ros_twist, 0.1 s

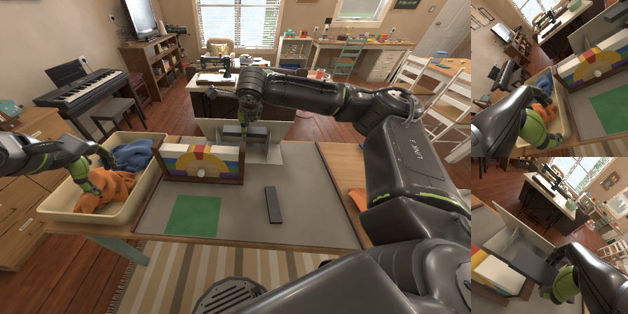R 537 -223 1049, -1 -1 -100, 90 -43 0, 40, tips 15 18 124, 24 73 125, 7 73 125, -10 42 56, -22 41 51. L 435 198 1076, 1 1 -100, -98 19 0, 62, tips 14 -8 124, 24 -85 125, 6 -85 125, -10 -40 66, -21 -39 60. Base. Head -20 45. Camera 100 -28 1386, 66 -24 -71, -34 -94 0

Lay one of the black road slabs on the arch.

right_twist: {linear: {x: 0.089, y: 0.245, z: -0.009}, angular: {x: 0.02, y: 0.03, z: 0.07}}
right_gripper: {position: 0.025}
right_thumb: {thumb_x: 0.000, thumb_y: 0.000, thumb_z: 0.000}
right_index: {index_x: 0.000, index_y: 0.000, index_z: 0.000}
right_middle: {middle_x: 0.000, middle_y: 0.000, middle_z: 0.000}
right_ring: {ring_x: 0.000, ring_y: 0.000, ring_z: 0.000}
right_little: {little_x: 0.000, little_y: 0.000, little_z: 0.000}
left_twist: {linear: {x: 0.000, y: 0.000, z: 0.000}, angular: {x: 0.00, y: 0.00, z: 0.00}}
left_gripper: {position: 0.062}
left_thumb: {thumb_x: 0.000, thumb_y: 0.000, thumb_z: 0.000}
left_index: {index_x: 0.000, index_y: 0.000, index_z: 0.000}
left_middle: {middle_x: 0.000, middle_y: 0.000, middle_z: 0.000}
left_ring: {ring_x: 0.000, ring_y: 0.000, ring_z: 0.000}
left_little: {little_x: 0.000, little_y: 0.000, little_z: 0.000}
cmd_vel: {linear: {x: 0.000, y: 0.000}, angular: {z: 0.00}}
head: {pan: 0.00, tilt: 0.00}
